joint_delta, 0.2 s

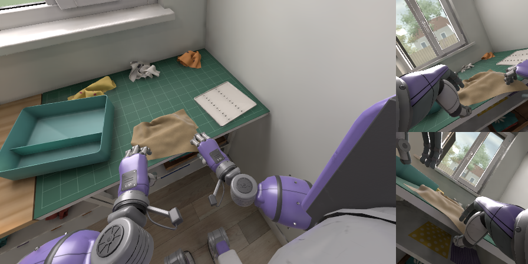R joints 8 42 -41 122 -68 -41 96, 391 -128 -4, 65 13 -75, 75 9 66, 40, tips 15 19 124, 21 74 125, 4 74 125, -12 75 121. L joints 51 40 -84 143 -35 -88 85, 359 34 81, 46 -18 -87, -88 1 -47, 50, tips 15 -14 124, 21 -79 125, 4 -79 125, -13 -80 121. Torso joints 430. Base. Head -23 56. Camera 152 -28 499, 51 -22 -83, -40 -92 0

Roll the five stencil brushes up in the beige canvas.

R506479507462411515571501t500500500i500500500m500500500r500500500 L500500500500500500500499t500500500i500500500m500500500r500501500 B500500500
